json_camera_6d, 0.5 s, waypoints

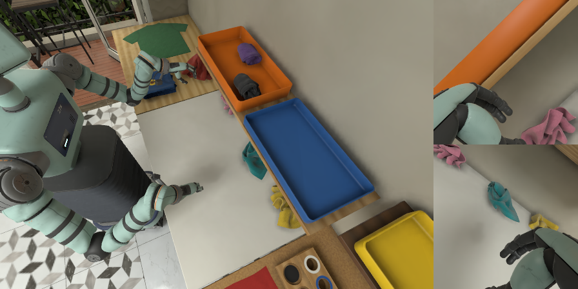R -108 186 809, -7 36 93, 94 -28 18, 44, tips 12 11 105, 18 68 106, 3 68 106. L -122 -299 924, 42 38 83, -83 52 18, 35, tips 12 -16 104, 18 -63 105, 3 -63 105. Base. Camera 1696, 1 -51 -86
{"right": {"position": [-0.108, 0.186, 0.809], "rotation": [-0.321, -0.892, 0.319, 0.945, -0.277, 0.176], "gripper": 0.044, "thumb": [0.012, 0.011, 0.105], "index": [0.018, 0.068, 0.106], "middle": [0.003, 0.068, 0.106]}, "left": {"position": [-0.122, -0.299, 0.924], "rotation": [0.361, 0.765, -0.533, -0.834, 0.521, 0.184], "gripper": 0.035, "thumb": [0.012, -0.016, 0.104], "index": [0.018, -0.063, 0.105], "middle": [0.003, -0.063, 0.105]}, "base": [0.000, 0.000, 0.000]}

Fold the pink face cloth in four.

{"right": {"position": [-0.108, 0.186, 0.809], "rotation": [-0.321, -0.892, 0.318, 0.945, -0.278, 0.175], "gripper": 0.044, "thumb": [0.012, 0.011, 0.105], "index": [0.018, 0.068, 0.106], "middle": [0.003, 0.067, 0.106]}, "left": {"position": [-0.111, -0.268, 1.001], "rotation": [0.356, 0.766, -0.535, -0.829, 0.523, 0.198], "gripper": 0.035, "thumb": [0.012, -0.016, 0.104], "index": [0.018, -0.063, 0.105], "middle": [0.003, -0.063, 0.105]}, "base": [0.000, 0.000, 0.000]}
